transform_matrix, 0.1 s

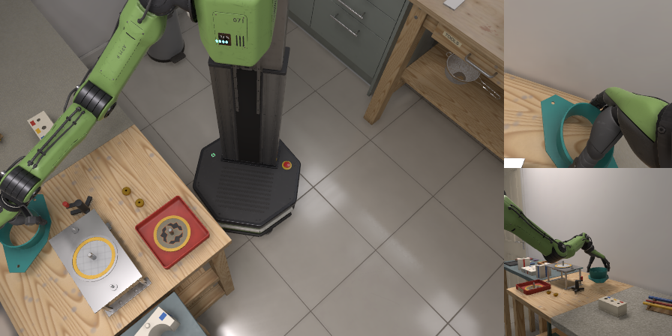R 583 -522 106, 0 0 -100, 46 -89 0, 96, tips 16 -17 120, 21 109 123, 4 106 125, -13 104 122. Base. Camera 807 160 1166, -43 -7 -90, -16 99 -1
matrix: 0.886 0.464 0.003 0.583 0.464 -0.886 0.000 -0.522 0.003 0.002 -1.000 0.106; gripper: 0.096; thumb: 0.016 -0.017 0.120; index: 0.021 0.109 0.123; middle: 0.004 0.106 0.125; ring: -0.013 0.104 0.122
base: 0.000 0.000 0.000

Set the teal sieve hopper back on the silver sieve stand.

matrix: 0.901 0.433 0.003 0.585 0.433 -0.901 0.000 -0.515 0.003 0.001 -1.000 0.161; gripper: 0.095; thumb: 0.014 -0.008 0.122; index: 0.021 0.097 0.127; middle: 0.004 0.101 0.126; ring: -0.013 0.101 0.122
